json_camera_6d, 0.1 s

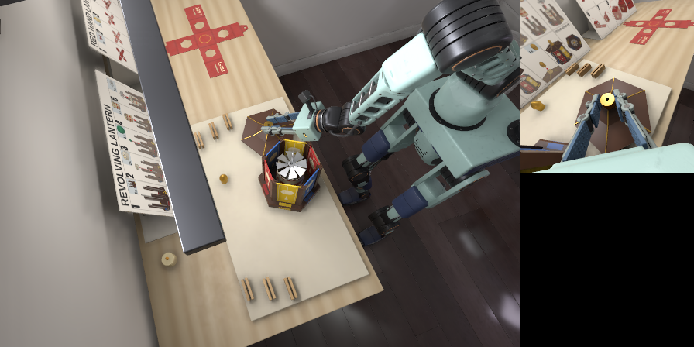R 34 -154 979, -72 -5 69, 41 -83 37, 29. Base. Camera 893, -3 -42 -91
{"arm": {"position": [0.034, -0.154, 0.979], "rotation": [-0.552, -0.553, -0.624, 0.415, -0.831, 0.370], "gripper": 0.029}, "base": [0.000, 0.000, 0.000]}

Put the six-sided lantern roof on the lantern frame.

{"arm": {"position": [0.033, -0.156, 0.975], "rotation": [-0.551, -0.555, -0.623, 0.419, -0.830, 0.369], "gripper": 0.015}, "base": [0.000, 0.000, 0.000]}
